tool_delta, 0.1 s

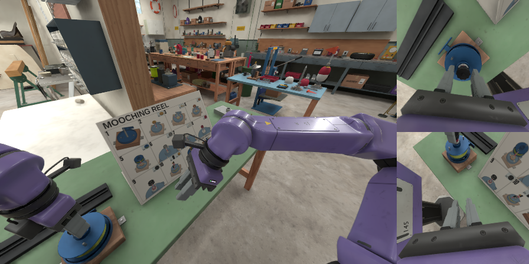R -43 331 193, -56 81 -15, -26 0 97, 18. L -306 377 127, 0 100 0, 97 0 -23, 40. Base. Camera 494, 0 58 81, 100 0 0

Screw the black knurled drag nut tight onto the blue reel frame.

R500500500 L500500500500500432500 B500500500
